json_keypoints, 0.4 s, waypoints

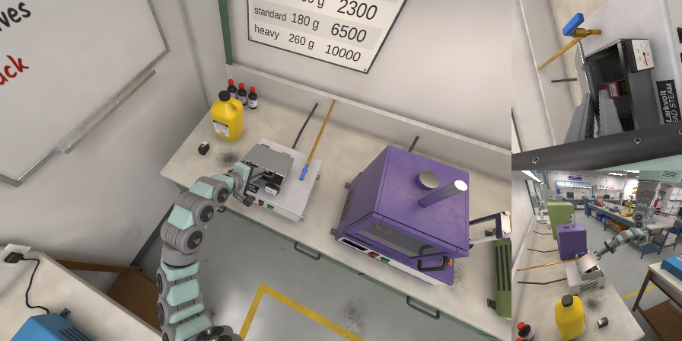R 607 173 264, 74 -24 -63, -65 0 -76, 10. Camera 278 28 946, 42 21 -88, 44 -90 0
{"arm": {"points": [518.1, 201.2, 339.2, 616.7, 172.8, 275.2, 597.4, 172.6, 252.5]}}

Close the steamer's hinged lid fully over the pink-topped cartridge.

{"arm": {"points": [500.0, 200.4, 274.7, 596.9, 171.6, 209.2, 584.0, 171.4, 193.4]}}
